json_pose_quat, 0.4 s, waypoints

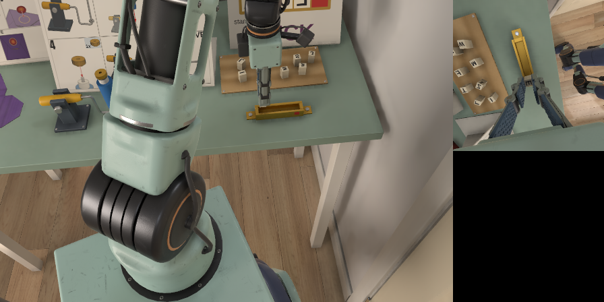R 348 -295 896, 0 0 -100, -95 32 0, 17. Base. Camera -209 -38 1560, 55 -15 -82, -37 -92 -8
{"arm": {"position": [0.348, -0.295, 0.896], "rotation": [0.000, -0.584, 0.812, -0.001], "gripper": 0.017}, "base": [0.000, 0.000, 0.000]}

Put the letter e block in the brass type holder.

{"arm": {"position": [0.349, -0.295, 0.874], "gripper": 0.009}}
